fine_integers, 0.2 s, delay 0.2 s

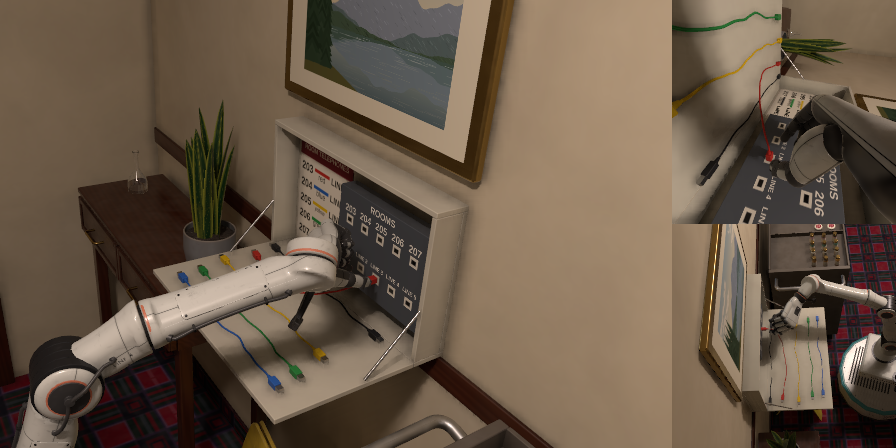R 694 274 125, 80 31 -52, -35 94 2, 23, tips 22 35 176, 22 98 178, 9 62 105, -14 57 94, -30 56 84. Base. Camera 298 -845 821, 27 86 -44, 96 -26 7
69411,27375,12534,-3608,20933,2326,2335,2153,3544,17632,2176,9798,17772,854,6219,10452,-1387,5695,9363,-3018,5565,8404,0,0,0

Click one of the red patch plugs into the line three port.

66736,25312,12746,-1570,21227,1098,2459,2170,3461,17629,2142,9894,17770,870,6220,10507,-1388,5704,9395,-2954,5568,8432,5,-3,-4
